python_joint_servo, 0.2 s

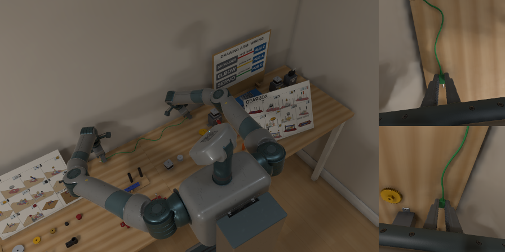R joints 85 12 -115 49 -100 78 -49, 800 -249 34, 10 -42 -90, 99 6 9, 16. L joints 78 35 -92 61 86 -72 118, 770 332 34, 9 -5 -99, -100 -4 -9, 16. Torso joints 729. Base. Camera -395 322 1435, 60 -28 -75, -49 -87 -6
right.servo_j([1.485, 0.205, -2.008, 0.853, -1.750, 1.365, -0.861])
right.gripper.move(0.016)
left.servo_j([1.366, 0.615, -1.598, 1.060, 1.497, -1.252, 2.061])
left.gripper.move(0.016)
torso.move(0.729)
base.move(0.000, 0.000, 0.000)

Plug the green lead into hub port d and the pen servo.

right.servo_j([1.569, 0.234, -1.990, 0.937, -1.724, 1.436, -0.848])
right.gripper.move(0.000)
left.servo_j([1.437, 0.637, -1.577, 1.121, 1.511, -1.338, 2.094])
left.gripper.move(0.000)
base.move(0.000, 0.000, 0.001)
